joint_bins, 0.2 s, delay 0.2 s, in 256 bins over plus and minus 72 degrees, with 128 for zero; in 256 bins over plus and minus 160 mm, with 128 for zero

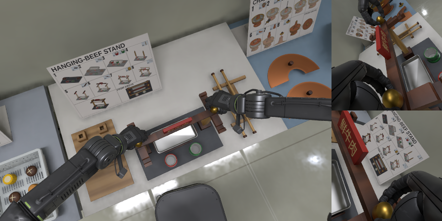R joints 115 43 -138 112 70 -23 41, 512 -136 266, -2 0 -100, 76 65 -1, 22, tips 12 22 104, 20 56 105, 6 57 105, -8 36 47, -18 34 43. L joints 106 57 -125 115 97 -32 -14, 465 161 265, 0 2 -100, -44 90 2, 21, tips 14 -22 104, 20 -57 105, 5 -54 105, -8 -35 47, -18 -35 43. Torso joints 843. Base. Camera 329 95 1047, 27 -7 -96, -25 -97 0

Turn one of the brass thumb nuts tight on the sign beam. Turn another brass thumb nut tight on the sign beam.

122 122 136 130 124 99 161 21 128 128 128 128 128 128 128 128 128 128 128 128 128 128 128 122 118 136 112 139 101 90 20 128 128 128 128 128 128 128 128 128 128 127 128 128 128 128 128 128 128 128
